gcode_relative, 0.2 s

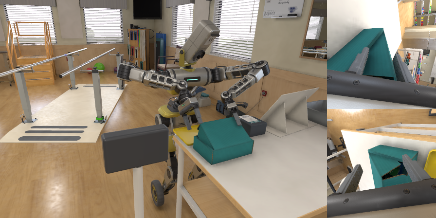R 476 -169 952, 64 8 -76, -74 -20 -64, 85. L 499 84 913, 85 -17 -49, 37 -46 81, 52. Base. Camera 1340 -657 1399, -88 33 -35, 35 94 1

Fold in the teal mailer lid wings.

T1 G91 G1 X-5.0 Y8.5 Z3.9 A1.0 B5.3 C-4.5 S90.3
T2 G91 G1 X0.0 Y0.0 Z0.0 A0.0 B0.0 C0.0 S53.1
